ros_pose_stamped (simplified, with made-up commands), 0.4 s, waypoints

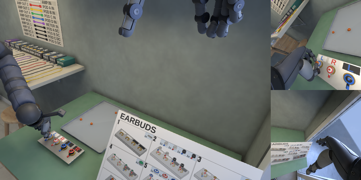R 480 -100 582, 0 0 -100, 100 0 0, 96, tips 15 -12 123, 21 106 124, 4 106 125, -13 107 122, -28 104 102. L 230 374 38, 0 0 -100, -9 -100 0, 0, tips 18 -35 106, 19 -57 108, 6 -44 69, -10 -41 62, -22 -40 56. Base. Camera 350 -301 618, 35 80 -49, 93 -37 6
right_pose: {position: {x: 0.4798, y: -0.1003, z: 0.5819}, orientation: {x: -0.707, y: -0.707, z: 0.000, w: 0.000}}
right_gripper: {position: 0.0960}
right_thumb: {thumb_x: 0.0150, thumb_y: -0.0120, thumb_z: 0.1231}
right_index: {index_x: 0.0211, index_y: 0.1056, index_z: 0.1242}
right_middle: {middle_x: 0.0040, middle_y: 0.1063, middle_z: 0.1253}
right_ring: {ring_x: -0.0125, ring_y: 0.1067, ring_z: 0.1216}
right_little: {little_x: -0.0282, little_y: 0.1044, little_z: 0.1022}
left_pose: {position: {x: 0.2298, y: 0.3738, z: 0.0383}, orientation: {x: 0.999, y: -0.045, z: -0.001, w: 0.001}}
left_gripper: {position: 0.0002}
left_thumb: {thumb_x: 0.0180, thumb_y: -0.0352, thumb_z: 0.1061}
left_index: {index_x: 0.0188, index_y: -0.0570, index_z: 0.1082}
left_middle: {middle_x: 0.0063, middle_y: -0.0440, middle_z: 0.0687}
left_ring: {ring_x: -0.0095, ring_y: -0.0411, ring_z: 0.0616}
left_little: {little_x: -0.0215, little_y: -0.0402, little_z: 0.0557}
base: {forward: 0.0000, left: 0.0000, turn_left: 0.000}

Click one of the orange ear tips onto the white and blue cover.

right_pose: {position: {x: 0.4799, y: -0.1000, z: 0.5813}, orientation: {x: -0.707, y: -0.707, z: 0.000, w: 0.000}}
left_pose: {position: {x: 0.2298, y: 0.3738, z: 0.0363}, orientation: {x: 0.999, y: -0.046, z: -0.002, w: 0.001}}
left_gripper: {position: 0.0000}
left_thumb: {thumb_x: 0.0185, thumb_y: -0.0447, thumb_z: 0.1011}
left_index: {index_x: 0.0202, index_y: -0.0475, index_z: 0.1033}
left_middle: {middle_x: 0.0063, middle_y: -0.0439, middle_z: 0.0667}
left_ring: {ring_x: -0.0105, ring_y: -0.0411, ring_z: 0.0591}
left_little: {little_x: -0.0215, little_y: -0.0407, little_z: 0.0542}
base: {forward: 0.0002, left: 0.0001, turn_left: -0.001}
